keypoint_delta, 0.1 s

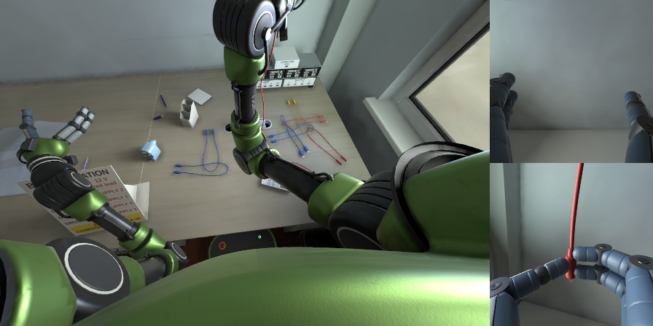R 76 113 532, 4 3 100, -96 27 3, 4, tips 0 -11 128, 12 10 131, -12 10 131. L -529 344 340, -11 -13 98, -99 -11 -12, 126, tips 0 75 146, 12 -74 147, -12 -74 147. Base. Head -12 62. Camera 1534, 0 88 47, 100 0 0

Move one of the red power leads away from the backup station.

R500500500495501500504499500t500508495i500492496m500492496 L500500500t500500499m500501500 B500500500 E499500
